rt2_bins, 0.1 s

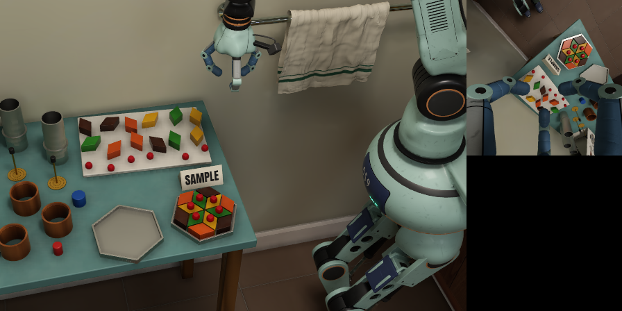R 423 -128 317, 0 0 -100, 91 41 0, 47, tips 0 -32 133, 27 15 132, -27 15 132. Base. Camera 749 1007 1248, -21 -68 -70, -97 22 8

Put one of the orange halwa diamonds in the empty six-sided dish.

0 128 128 128 128 128 128 170 128 128 128 128 128 128 128 128 128 139 116 128
